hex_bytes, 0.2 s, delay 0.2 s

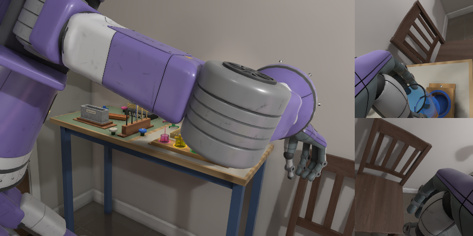R 300 282 593, 0 100 0, 91 0 42, 16, tips 15 32 124, 21 62 125, 4 62 125, -13 63 122. L 150 296 938, -1 100 0, -100 -1 -8, 44, tips 15 -17 124, 21 -76 126, 3 -76 126, -13 -70 122. Base. Camera 418, 2 27 96, 100 -7 0

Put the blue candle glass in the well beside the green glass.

800800800800800800D638008008008008008008008008008008008008117CB84B8007FB80EB217F37FA7F8800800800800800800800800800800800800
